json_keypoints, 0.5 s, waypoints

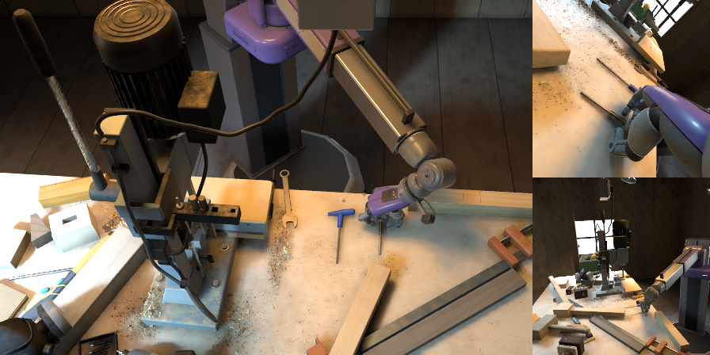R 695 -201 -2, -1 1 -100, -70 -71 0, 9, tips 17 27 104, 18 68 105, 6 36 87, -9 32 78, -18 32 70. Camera 1225 -795 1174, -56 31 -77, 59 80 -10
{"arm": {"points": [696.8, -202.2, 118.2, 705.6, -190.3, -1.8, 684.9, -211.2, -1.8], "thumb": [17.2, 27.3, 104.0], "index": [17.5, 67.6, 105.1], "middle": [6.5, 36.1, 86.5], "ring": [-8.7, 31.7, 78.1], "little": [-18.1, 32.2, 70.2]}}

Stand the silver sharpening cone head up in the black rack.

{"arm": {"points": [696.6, -202.3, 117.7, 702.7, -193.3, -2.3, 687.9, -208.2, -2.3], "thumb": [17.2, 32.7, 104.0], "index": [18.7, 58.8, 104.2], "middle": [6.4, 36.6, 87.7], "ring": [-8.9, 31.6, 77.7], "little": [-18.2, 32.5, 71.0]}}
